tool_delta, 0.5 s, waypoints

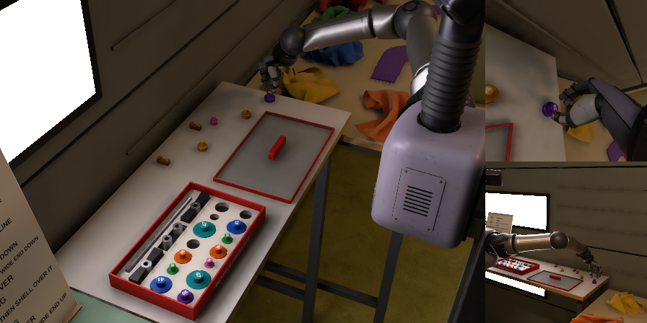R 78 867 1453, 0 100 0, -40 0 92, 24, tips 12 21 105, 20 58 106, 5 57 105, -8 34 56. Base. Camera 914, 0 61 79, 100 0 0

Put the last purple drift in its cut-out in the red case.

R501501522500500500501t500500500i500500500m500500500r500500499 B500500500
